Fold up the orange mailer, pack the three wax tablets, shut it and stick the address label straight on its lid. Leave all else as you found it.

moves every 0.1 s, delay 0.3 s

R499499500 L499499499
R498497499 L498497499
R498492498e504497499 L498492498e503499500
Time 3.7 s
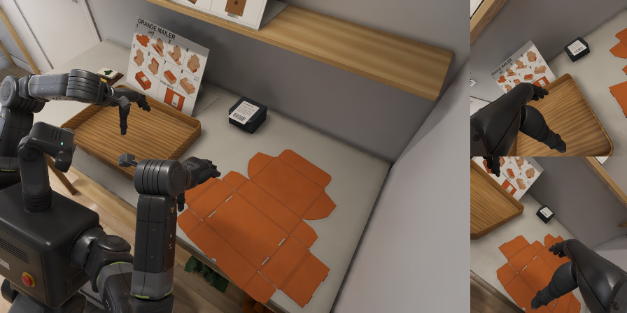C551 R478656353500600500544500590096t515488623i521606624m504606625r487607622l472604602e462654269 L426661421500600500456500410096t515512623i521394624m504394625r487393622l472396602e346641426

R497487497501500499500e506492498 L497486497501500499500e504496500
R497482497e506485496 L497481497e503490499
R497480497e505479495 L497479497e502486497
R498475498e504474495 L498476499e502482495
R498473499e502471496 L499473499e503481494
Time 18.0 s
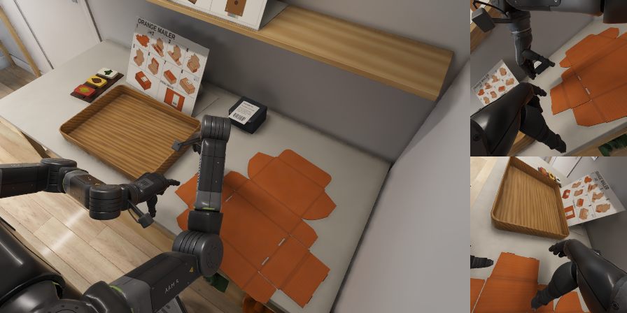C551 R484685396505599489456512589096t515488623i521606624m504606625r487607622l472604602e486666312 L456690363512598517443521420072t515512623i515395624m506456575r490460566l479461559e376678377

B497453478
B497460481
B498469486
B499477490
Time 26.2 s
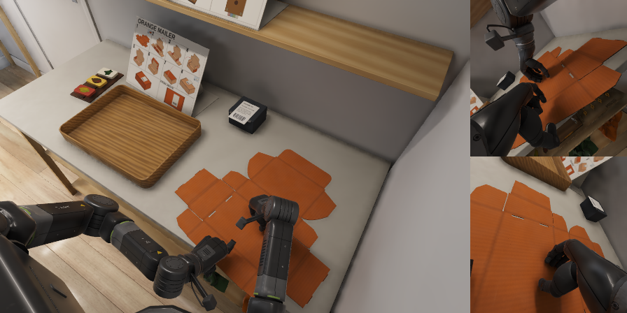C551 R524715359504599490468511594033t515521624i521569624m504570624r488573622l472575609e515673268 L495713327514598515433521428029t516484607i516422608m506456575r490460566l479461560e408683349

R500509497i501507502
Ri500508502m500505502
Ri500509502
L501499501
Ri500510502 L501499502
Ri500510502
Ri500511502m501504502
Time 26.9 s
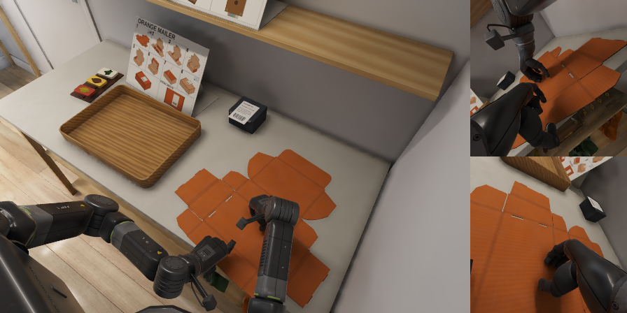C551 R524714359503599491468510594035t515521624i521569625m504572625r488573622l472575609e515673267 L495713327514598515433521428029t516484607i516422608m506456575r490460566l479461560e408683349

Ri500512502
hold
Ri500513501 Le497505494
Le491514482
Ri500514501 L500499500e486520471
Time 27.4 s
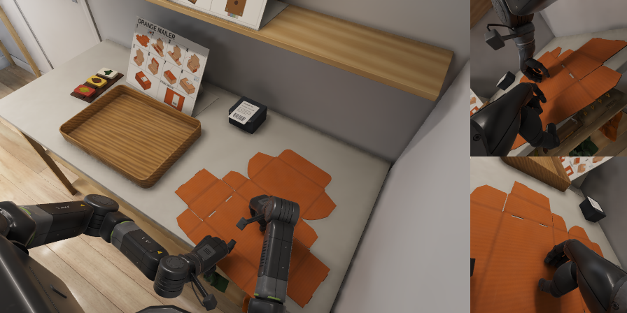C551 R524714358503599491468510594035t515521624i521570625m504573625r488573622l472575609e515673267 L495713327514598515433521428029t516484607i516422608m506456575r490460566l479461560e409683349

Le485522466
Ri500514501 Le487520464
Le488518462
Ri500514501 Le489515459
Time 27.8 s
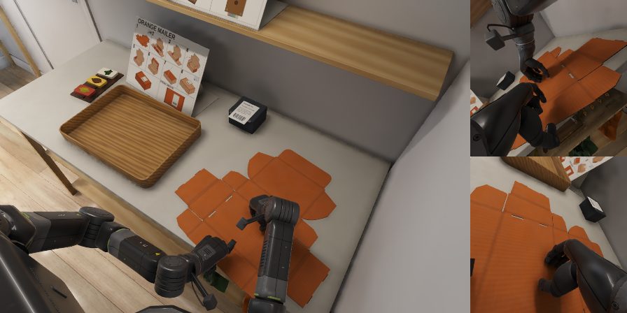C551 R524714358504599491468510594036t515521624i521571625m504573625r488573622l472575609e515673267 L495712327514598515433520428030t516484607i516422608m506456575r490460566l479461560e405688342

Ri500514502 Le491512461
hold
Rm500503501 Le498503490
hold
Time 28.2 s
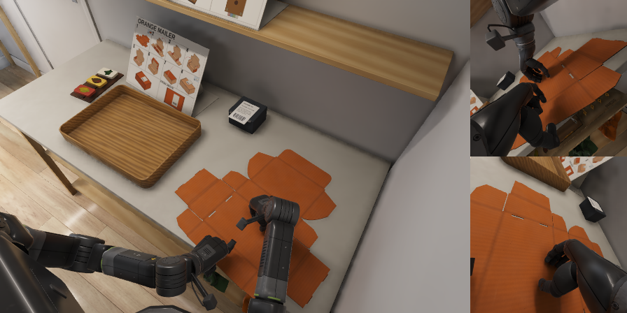C551 R524714358504599491468510594037t515521624i521572625m504573625r488573622l472575609e515673267 L495712327514598515433520428030t516484607i516422608m506456575r490460566l479461560e400695327

hold
R499515499 L505506498506500494500
R499518499i500514501m499502501 L509512495511500489500
R500519498 L508519496513500488500
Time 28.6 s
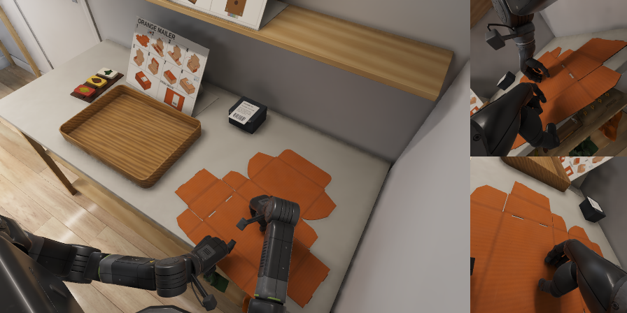C551 R524714358503600491468510594037t515521624i521572626m504574626r488573622l472575609e515673267 L495712327514598515433521428030t516484607i516422608m506456575r490460566l479461560e399697320

Ri501517501 L506521502511500489500
L506515506507500493500
Ri501518501 L508503509501500498500
Ri501519502 L508492511496500503500
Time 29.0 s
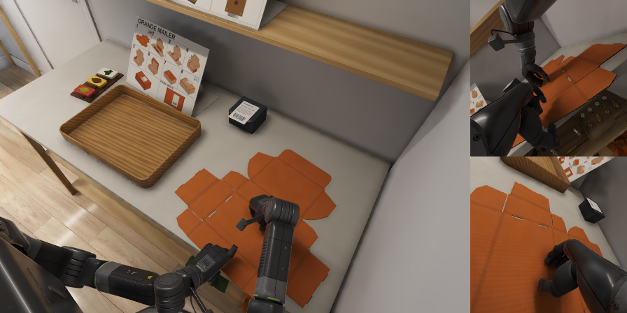C551 R524714359503600492468508594035t515521624i520570625m504572625r488573622l472575609e515673267 L498717325527592530438540433030t516484607i516422608m506456575r490460566l479461560e396698318

Ri501520502 L505487513493500507500
L502483517492500508500e512496513
Ri501521502 L500480525492500507500
R500518497 L495478534493500506500t498497498
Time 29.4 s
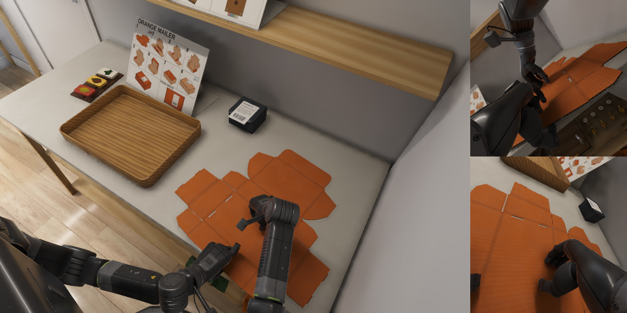C551 R524715359503600492467508594035t515521624i521569624m504572625r488573622l472575609e515673267 L500718328528591530438541433031t516485608i516422608m506456575r490460566l479461560e396698319

Ri501521501 L491477539
Ri501520501 L491477542500500500500t497497498
Rm500501501 L495481543503500497500t497498499
Ri502515501m500500501 L501486545505500495500t498496499i500503499m500500499r500500499l500500499
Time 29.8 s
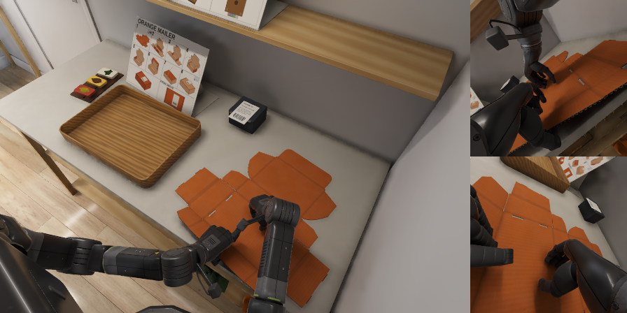C551 R524714359503600493467508594037t515521624i521573626m504573625r488573622l472575609e515673267 L499711338519596521435528430032t518486608i516422608m506456575r490460566l479461560e399696325

Ri502514501m500499501 L506493546506500494500t499492499i501507498m500500497r500500497l500500497e492491523
Ri502513500m500498500 L510504541507500494500t499487497i502512496e494493517
Ri502512500m500497500 L513511534507500494500t500483496i502513496m500500497r500500497l501500497e496496510
Ri502511501 L510511520t500489498i501505499m500500497r500500497l501500498
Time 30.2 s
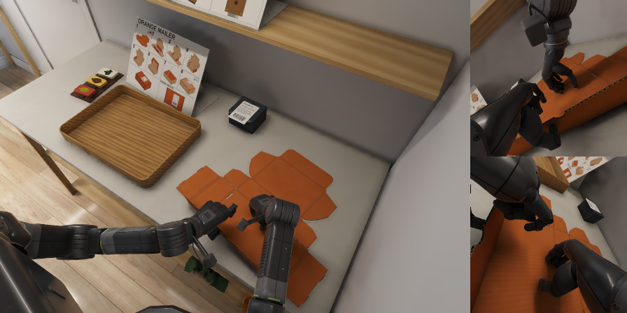C551 R524714359503600493468507594040t515521624i521577626m504576626r488573622l472575609e515673267 L498704354524594525436535431030t517485608i516424607m506456574r490460566l479461559e396693334

Rm501497500 L501504509501500499500t499506501i498490504m500500503r500500502l500500502
Ri502511501 L479497503496500503500t499512502i498487504m500500502r500500502l500500502
Ri502510501m500498500 L458497502492500507500i499493502m500500504
L448505504491500509500t499510501i500496500r500500502l500500502
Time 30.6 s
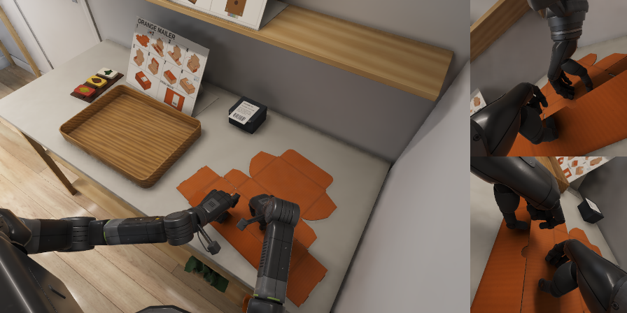C551 R524714359503600493468507594039t515521624i521575625m504574626r488573622l472575609e515673267 L501707365530590532439543434013t517474605i518435604m506456570r490460562l479461556e395691339

Ri501508502m499500500 L449516508492500508500i500498500
Ri501508502m500501500 L456521517494501506500t499502500r500499501e455487513
Ri501507502 L466520526496503504500t500497499
L486512529498508503500
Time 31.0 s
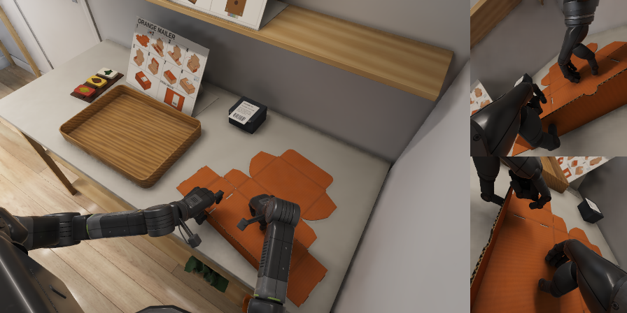C551 R524714359503600493468507594038t515521624i521576625m504572625r488573622l472575609e515673267 L484708365522595523435531430032t516487608i516424607m506457574r490460565l479461559e384690341

L506504526499512502500t501497499
Ri502507501 L522497521499515500500
L530495514499517500500t500499500
Ri502507501 L532494507500519500500
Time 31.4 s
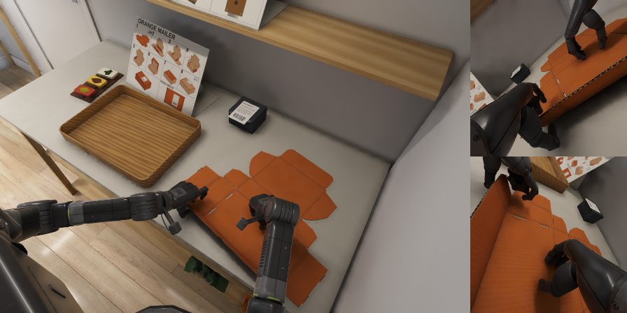C551 R524714360503600493468507594038t515521624i521574626m504573626r488573622l472575609e515673267 L473714375518597517429525435030t516485607i516423607m506456575r490460566l479461560e369684348

Ri502506501 L531494500500520500500
L528494493500521500500
Ri501505502 L526493490500521499500t501499500
L523494485498520499500t501496499i500503499m500501499l500500499
